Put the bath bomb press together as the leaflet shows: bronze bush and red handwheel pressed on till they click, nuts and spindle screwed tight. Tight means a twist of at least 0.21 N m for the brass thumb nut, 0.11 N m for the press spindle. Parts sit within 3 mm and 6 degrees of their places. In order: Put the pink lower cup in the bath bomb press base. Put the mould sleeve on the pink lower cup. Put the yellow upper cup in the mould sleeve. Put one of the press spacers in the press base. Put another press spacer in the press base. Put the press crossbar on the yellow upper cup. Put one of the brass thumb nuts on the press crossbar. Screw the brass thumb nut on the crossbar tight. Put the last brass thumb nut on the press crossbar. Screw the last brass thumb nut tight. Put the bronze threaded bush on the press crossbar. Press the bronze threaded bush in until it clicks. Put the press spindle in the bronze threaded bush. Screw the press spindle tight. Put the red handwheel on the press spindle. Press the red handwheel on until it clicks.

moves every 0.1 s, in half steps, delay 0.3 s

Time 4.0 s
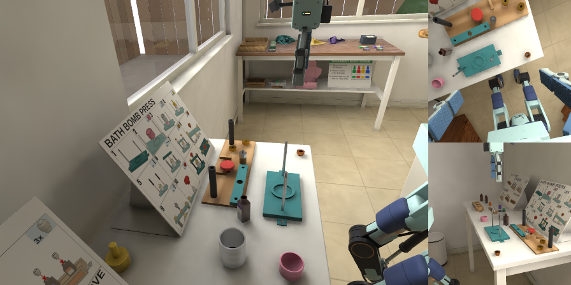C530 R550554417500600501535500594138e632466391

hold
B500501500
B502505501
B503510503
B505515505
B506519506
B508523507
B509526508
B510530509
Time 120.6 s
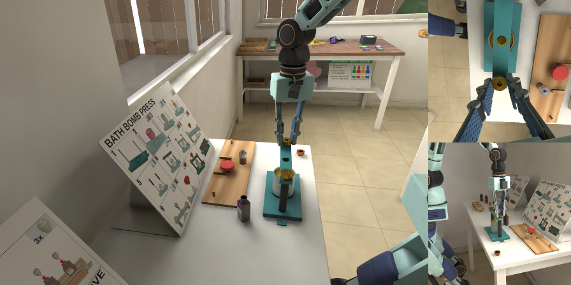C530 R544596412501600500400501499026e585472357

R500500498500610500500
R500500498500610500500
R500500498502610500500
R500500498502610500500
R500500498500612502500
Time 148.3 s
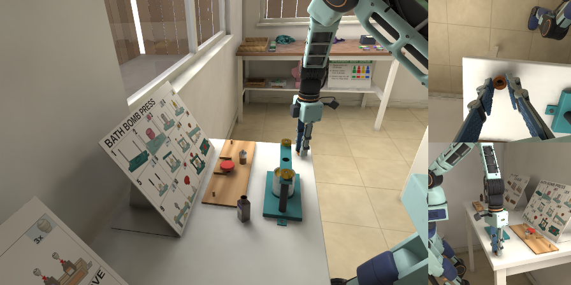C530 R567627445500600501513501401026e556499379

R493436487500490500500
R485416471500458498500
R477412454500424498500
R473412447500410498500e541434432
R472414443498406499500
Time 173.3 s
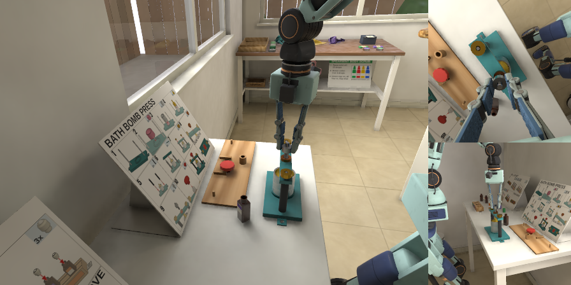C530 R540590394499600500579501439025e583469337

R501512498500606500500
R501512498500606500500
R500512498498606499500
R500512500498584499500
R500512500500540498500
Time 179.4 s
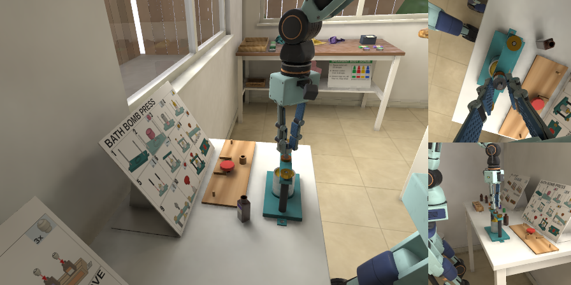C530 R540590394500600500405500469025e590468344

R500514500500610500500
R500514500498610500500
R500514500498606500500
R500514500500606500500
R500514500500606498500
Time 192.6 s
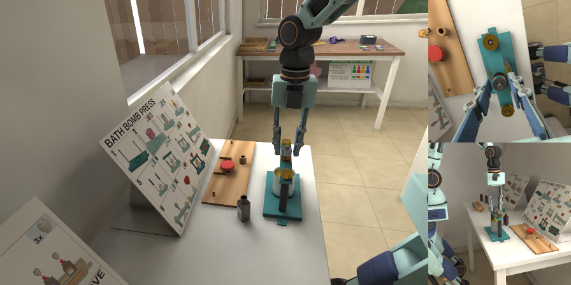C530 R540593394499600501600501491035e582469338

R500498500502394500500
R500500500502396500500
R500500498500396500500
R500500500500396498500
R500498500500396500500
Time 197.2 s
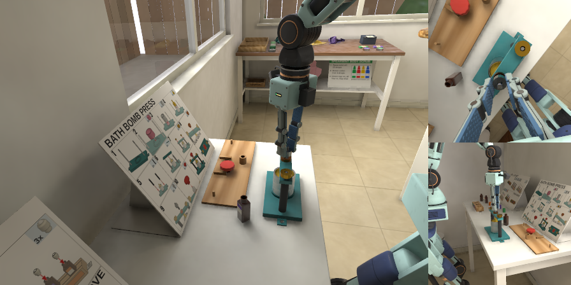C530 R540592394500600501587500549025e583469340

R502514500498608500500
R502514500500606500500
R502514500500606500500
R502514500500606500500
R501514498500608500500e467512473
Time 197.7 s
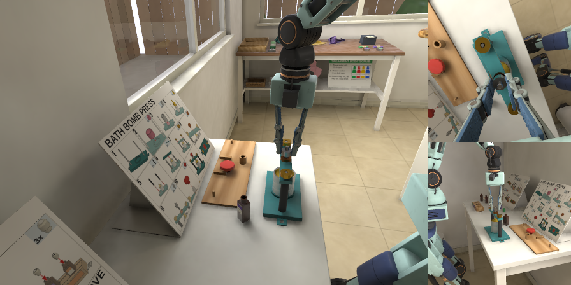C530 R540593394499600500588501453025e580470336

R500514498500608500500
R500514498500608498500
R500514498500608498500
R500514498500606500500
R500514498500606500500
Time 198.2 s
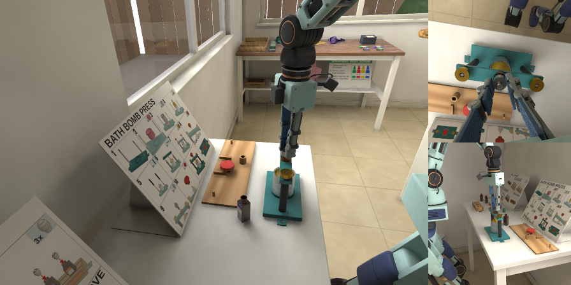C530 R540593394499600500508500400025e574472331

R500514500498600499500
R500514500498564499500
hold
hold
hold
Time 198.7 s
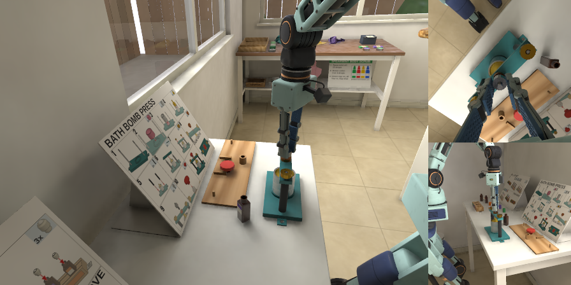C530 R540593394499600500425500434025e564477322

R500512500500502500510
hold
R500510500
hold
R500500500500476500500
R500500500500434500500
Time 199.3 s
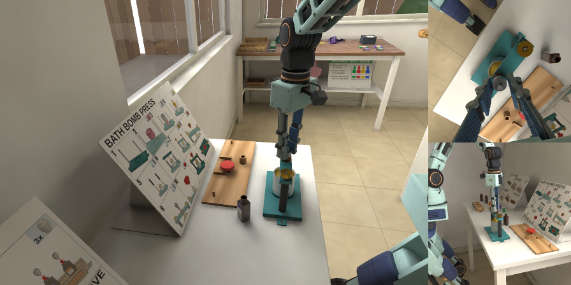C530 R540594394499600500422500438035e562478321

R500498500502404500500
R500498500502398500500
R500498500500396500500
R500498502500396500500
R500500502500396500500
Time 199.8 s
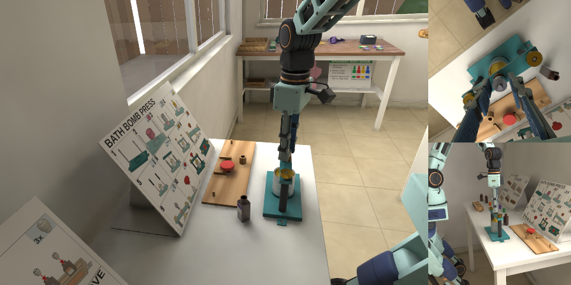C530 R540594393500600500454500411035e567475325

R500500500500396500500
R498500500500396500500
R500498500500396500500
R500498500500396500500
R500500500500396500500
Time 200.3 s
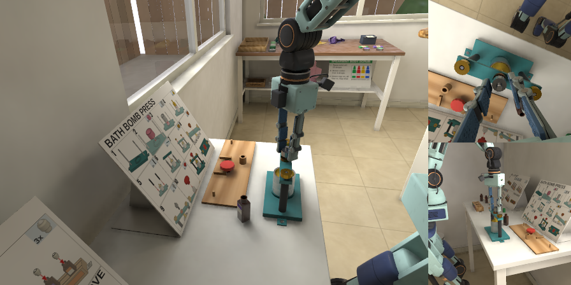C530 R540594394500600500549500413035e576471333

R498500500500396500500
R500500500500396500500
R500498500500396500500
R500498500500398500500
R498500500500394500500
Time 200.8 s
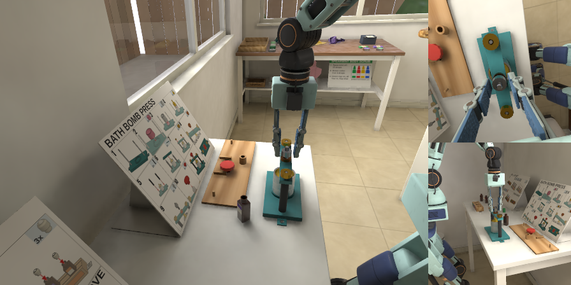C530 R540594394500600500600500493035e580469338

R500500500500396500500
R500500500500398500500
R500498500500396500500
R498498500500396500500
R500500498502396500500
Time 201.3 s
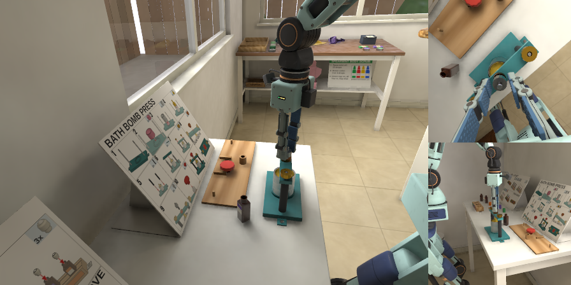C530 R540594394500600500561500580035e584469341

R500500498502398500500
R500500498500396500500
R500500500500396500500
R500498500500396500500
R502498500500396500500
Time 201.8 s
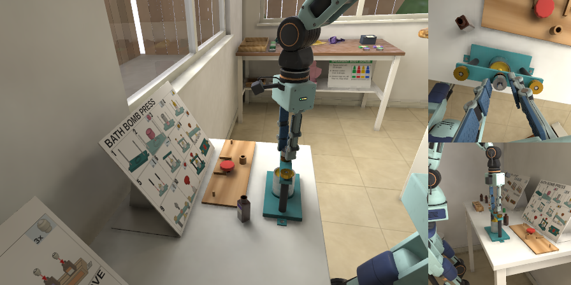C530 R540593394500600501467499594035e586468343

R500500500500394500500
R500500500500396500500
R500498500500396500500
R502498500500420500500
R500500500500462500500
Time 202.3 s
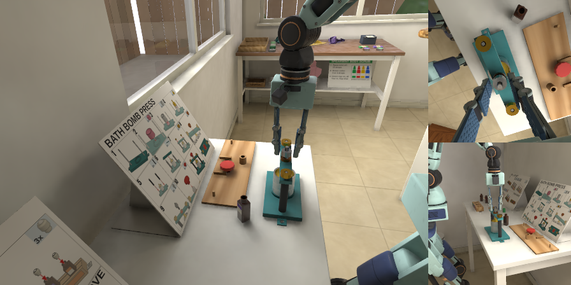C530 R540593394500600501403499525035e588468344

hold
hold
hold
R502500501500500500465
hold
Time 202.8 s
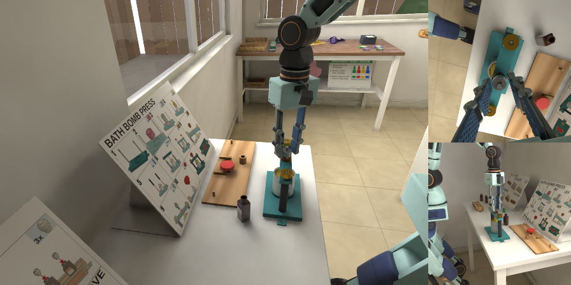C530 R540593394500600500405500468035e589468345

R500500500
hold
hold
hold
R500504500e494502493
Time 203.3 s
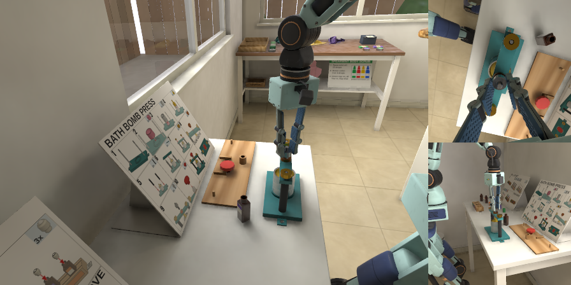C530 R540593394500600500405500469025e589468345

R500510500e491502496
R500512498500524500500
R500514498500568500500
R500514498500596500500
R500514498500606500500
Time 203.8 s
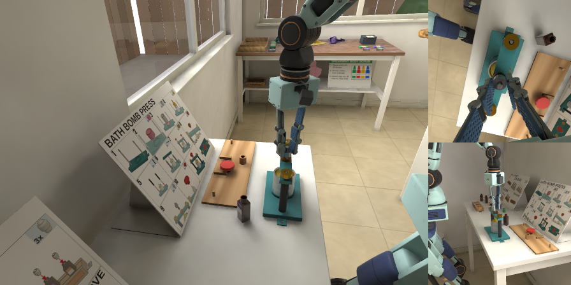C530 R540593394500600501404500471025e588468344

R500514500500608500500
R500514500498608500500
R500514500498606500500
R500514500500606500500
R500514500500608500500
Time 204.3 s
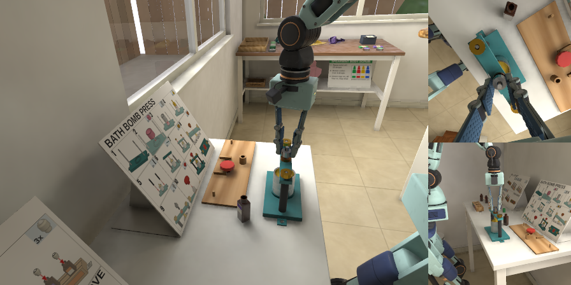C530 R540593394500600501418499557025e587468343

R500514500500608500500
R500514500500606500500
R500514500500604500500
R500514500500608500500e479504489
R500514502500608500500
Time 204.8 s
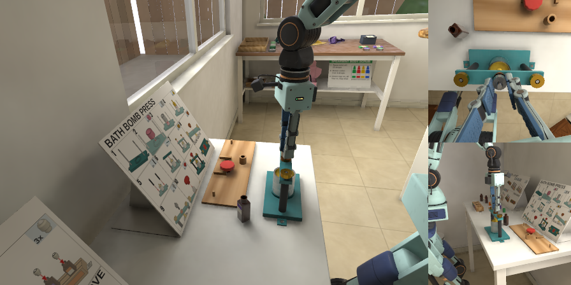C530 R540593394500600501504499600025e585469342

R500514502500606500500
R500514502500608500500
R500514502500608500500
R500514502500608500500
R502514501500604500500
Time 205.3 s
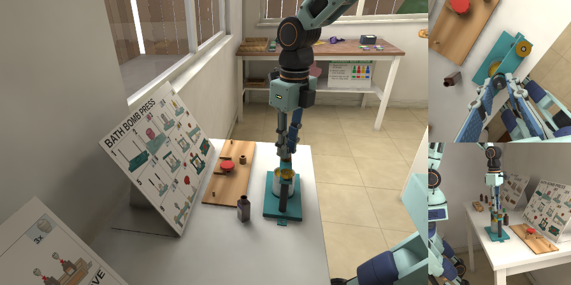C530 R540593394500600501586500552025e582469339

R502514500500606500500
R502514500500608500500e474510479
R502514500500608500500e470512477
R502514500500606500500e470512477
R502514500500606500500e468512477
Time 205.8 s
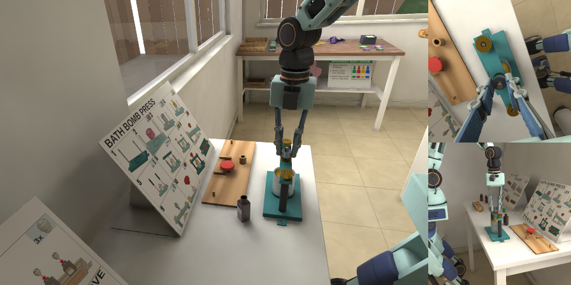C530 R540594394500600500589500455025e578470336

R502514500500608500500e463516474
R502514500500608500500
R502514500500608498500
R502514500500608498500
R500514500500608498500
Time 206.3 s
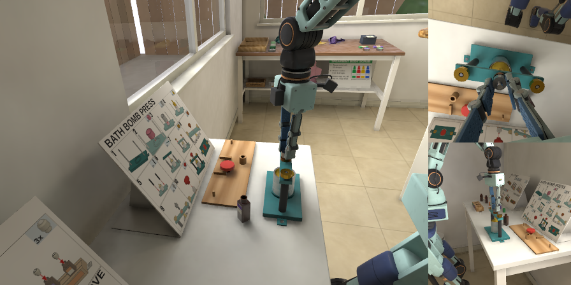C530 R540594394499600500511500401025e572473330

R500512500500610498500
R500510500500588500500
R500508500500542500500
R500508500500514500500
hold
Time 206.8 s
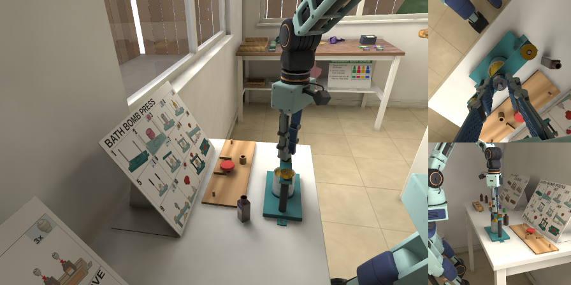C530 R540595394499600500424500435026e560479321

hold
R500500500
R500496500
hold
R500494500
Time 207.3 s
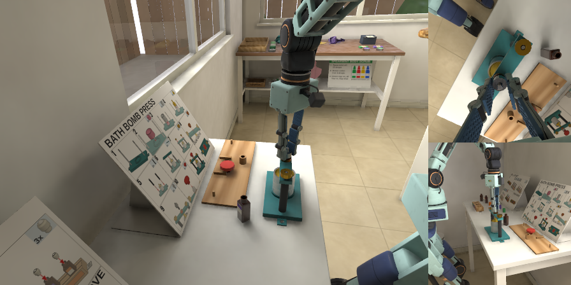C530 R540595393499600501417500444025e558481319

hold
hold
R500494500500500500511
hold
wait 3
R502502500
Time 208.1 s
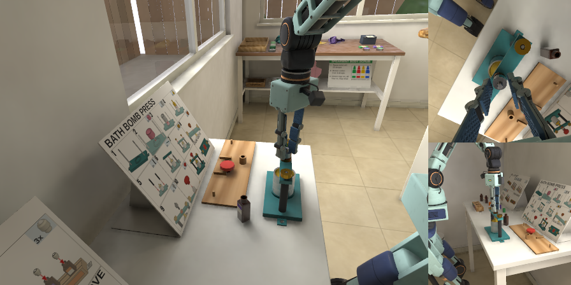C530 R540594394499600501417500444036e559481318

hold
hold
hold
R497468503
R489438507500496500511
R470440522500468498500
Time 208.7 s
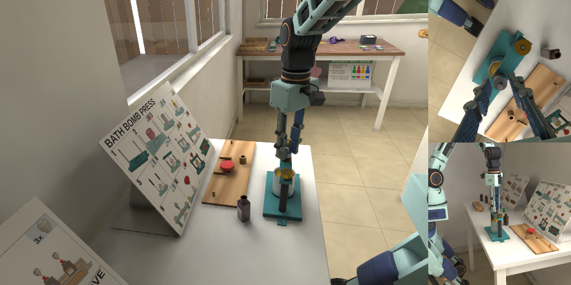C530 R540594393499600501417500444036e559481318

R446460540500436498523
R427488557500416498500
R420512561500406500513
R422536558500410500500
R427554555500418502503
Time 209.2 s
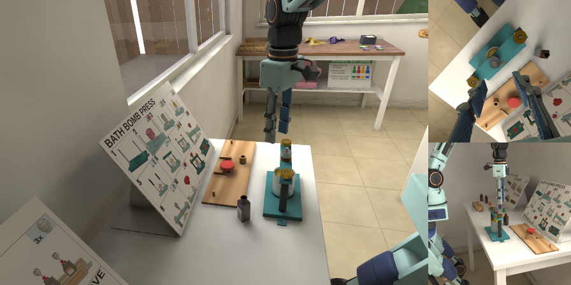C530 R532582400500600501440501420059e561479321

R434568549500426502500
R437574546501428504504
R439578546501428504500
R446576542500432502500
R460570530500452502500
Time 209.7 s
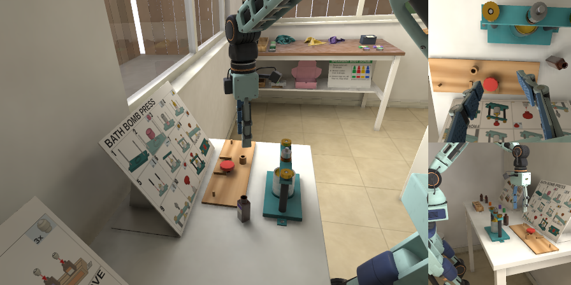C530 R512595415501600500515500401071e548489341

R477554516501480504500e478536520
R491528506503496503500e488516503
Re498502499
hold
R500500500
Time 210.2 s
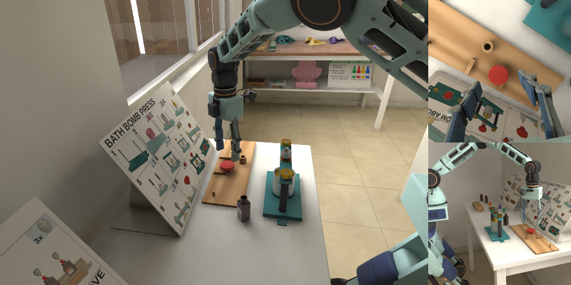C530 R502612424501600500554499416073e539503354

R500504500
R500528500
R500552500
R499558502
R498546500
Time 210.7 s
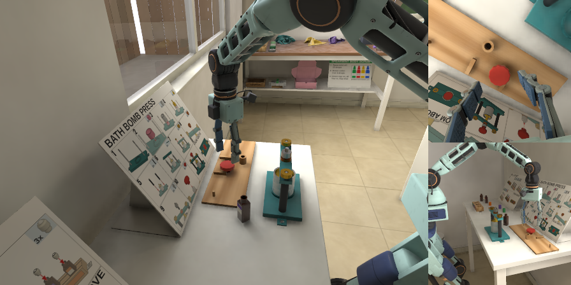C530 R501613424500600501554501416073e538503354

R500526500
hold
hold
R500500498500500500460
R500500498500500500460
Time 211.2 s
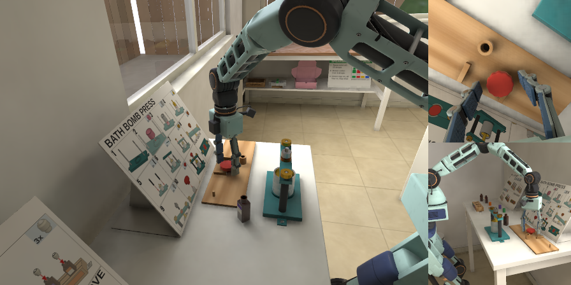C530 R501625424500600501554500416073e535509357

R500500500500500500460
R500500500500500500460
R500500500500500500460
R500500500500500500490
R500500500500500500490
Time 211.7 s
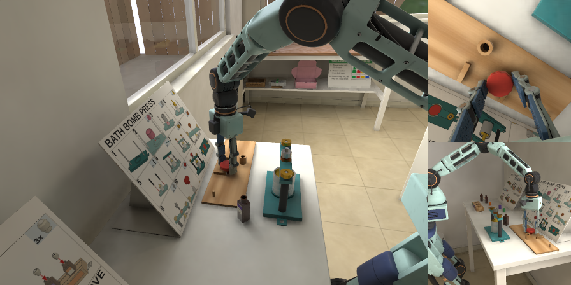C530 R501625424500600501554501416047e535509357

R500500500500500500490
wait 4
R505468497500496500500
R512434491500488500500
R528412479500454500500
R543414467500420498500
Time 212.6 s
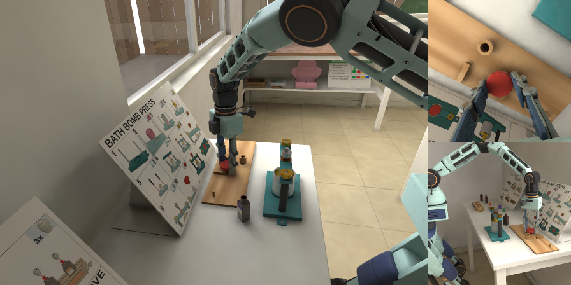C530 R501624424500600501554500416046e535509357

R552412461500406498500
R556414458500404498500
R556414458498402499500
R556416458497402497500
R558424457499400496500
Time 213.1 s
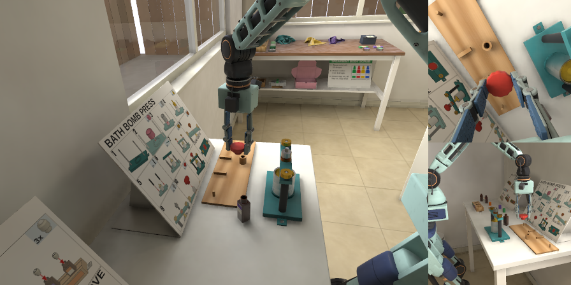C530 R511601416499600502592501461046e549490350

R559436455500398498500
R561456454500396498500
R559474457499396496500
R554490460499398496500
R549504463500404498500
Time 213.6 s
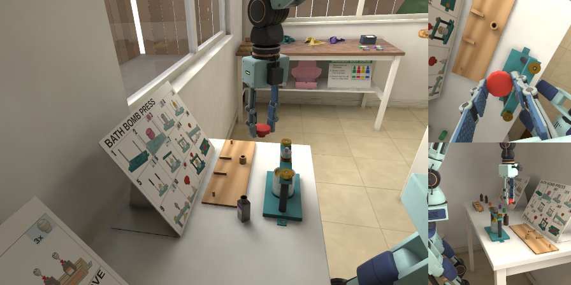C530 R527581404499600501586500551046e575472344

R537518473500434498500
R524526482500470498500
R510520491498490499500
hold
R500500500500500500500
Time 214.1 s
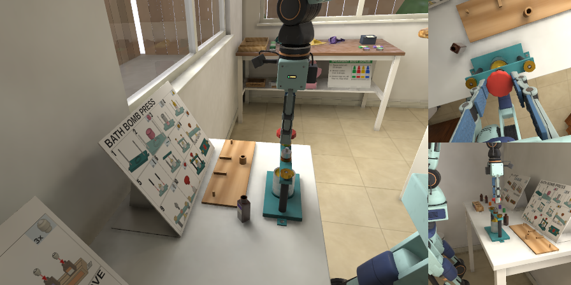C530 R539582394500600501525499597046e592467340

hold
R500502500
R500508502
R501516504
R499516504
